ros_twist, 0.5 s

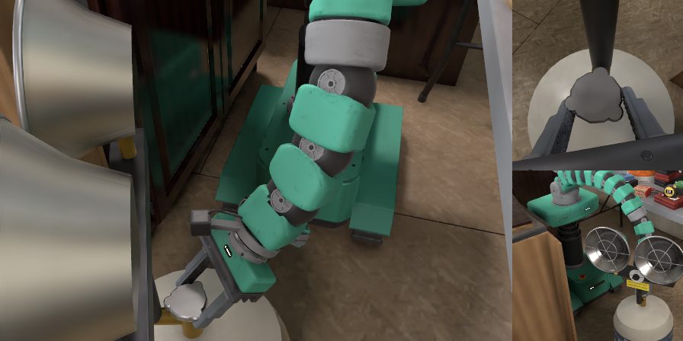R 765 -76 462, 37 -53 -76, -74 -66 10, 54. Camera 1084 93 1067, -69 -18 -71, -26 97 1

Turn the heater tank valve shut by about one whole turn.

twist: {linear: {x: 0.005, y: 0.001, z: -0.001}, angular: {x: 0.01, y: -0.01, z: -0.72}}
gripper: {position: 0.044}
